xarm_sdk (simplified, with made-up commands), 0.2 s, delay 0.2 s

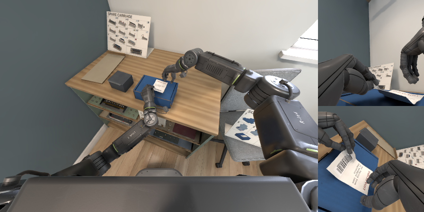R 613 -55 913, 4 4 -100, 50 87 6, 26, tips 13 20 105, 18 59 105, 3 59 106, -11 59 102, -24 61 92. L 563 36 908, 92 -22 -31, -38 -51 -77, 0, tips 9 -40 102, 18 -39 104, 3 -45 107, -10 -42 102, -23 -44 92. Base. Head 0 54. Camera 127 -1 1339, 58 0 -82, 0 -100 0
right.set_servo_cartesian([612.8, -55.2, 913.5, 176.7, 0.6, 150.2])
right.set_gripper_position(277)
right.move_thumb(12.7, 19.9, 104.5)
right.move_index(18.0, 58.9, 105.4)
right.move_middle(3.2, 58.6, 105.7)
right.move_ring(-10.5, 59.3, 102.3)
right.move_little(-23.5, 61.1, 92.1)
left.set_servo_cartesian([562.5, 35.6, 907.9, -112.1, -34.1, -90.9])
left.set_gripper_position(0)
left.move_thumb(9.0, -40.2, 102.5)
left.move_index(17.7, -38.6, 103.9)
left.move_middle(3.2, -44.6, 106.6)
left.move_ring(-10.5, -42.2, 102.4)
left.move_little(-23.3, -44.0, 92.0)
base.move(0.0, 0.0, 0.0)
head.move(-0.1, 54.5)

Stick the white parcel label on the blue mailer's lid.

right.set_servo_cartesian([612.0, -46.7, 910.6, 176.6, 0.5, 150.3])
right.set_gripper_position(282)
right.move_thumb(12.9, 19.8, 104.5)
right.move_index(18.0, 59.0, 105.4)
right.move_middle(2.9, 58.8, 106.1)
right.move_ring(-10.6, 59.1, 102.2)
right.move_little(-23.4, 60.2, 91.8)
left.set_servo_cartesian([562.5, 34.9, 908.4, -112.1, -34.1, -90.8])
left.move_thumb(14.0, -52.4, 97.1)
left.move_index(16.8, -33.1, 101.5)
left.move_middle(3.7, -37.5, 102.9)
left.move_little(-23.4, -44.0, 92.0)
base.move(0.1, 0.1, 0.0)
head.move(-0.1, 54.4)
